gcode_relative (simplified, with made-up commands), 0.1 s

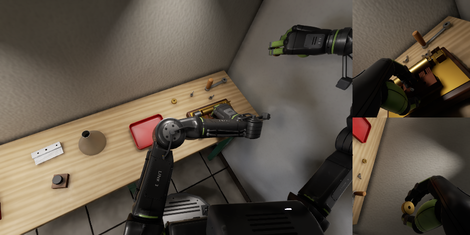R 540 -255 408, 66 -4 -75, 14 99 7, 21, tips 15 29 124, 24 65 125, 6 64 125, -10 43 56, -22 42 51. L 484 -148 71, 16 5 -98, -94 -30 -17, 21, tips 15 -29 124, 24 -65 125, 6 -65 125, -10 -40 65, -21 -39 59. Base. Camera 111 175 799, 47 -15 -87, -12 -99 10

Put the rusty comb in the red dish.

T1 G91 G1 X0.0 Y0.0 Z0.0 A0.0 B0.0 C0.0 S5.5
T2 G91 G1 X0.4 Y0.0 Z1.6 A0.0 B0.0 C0.0 S4.9
T2 M100 (ring) 0.0 0.0 -1.1
T2 M100 (little) 0.5 0.0 -1.2
